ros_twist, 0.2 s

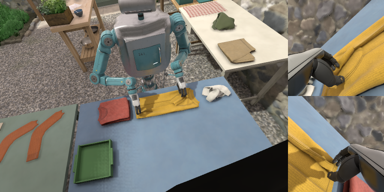R 408 -165 35, 19 -1 -98, 98 -7 19, 30, tips 15 24 125, 21 69 125, 4 70 125. L 364 186 35, 20 1 -98, -98 -7 -20, 30, tips 15 -24 125, 21 -69 125, 4 -70 125. Base. Camera 977 -149 938, -60 5 -80, 23 97 -12

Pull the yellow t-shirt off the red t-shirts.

right_twist: {linear: {x: -0.033, y: 0.000, z: 0.020}, angular: {x: -0.02, y: 0.10, z: 0.00}}
right_gripper: {position: 0.030}
right_thumb: {thumb_x: 0.000, thumb_y: 0.000, thumb_z: 0.000}
right_index: {index_x: 0.000, index_y: 0.000, index_z: 0.000}
right_middle: {middle_x: 0.000, middle_y: 0.000, middle_z: 0.000}
left_twist: {linear: {x: -0.038, y: 0.003, z: 0.017}, angular: {x: 0.02, y: 0.13, z: 0.00}}
left_gripper: {position: 0.031}
left_thumb: {thumb_x: 0.000, thumb_y: 0.000, thumb_z: 0.000}
left_index: {index_x: 0.000, index_y: 0.000, index_z: 0.000}
left_middle: {middle_x: 0.000, middle_y: 0.000, middle_z: 0.000}
cmd_vel: {linear: {x: 0.000, y: 0.000}, angular: {z: 0.00}}
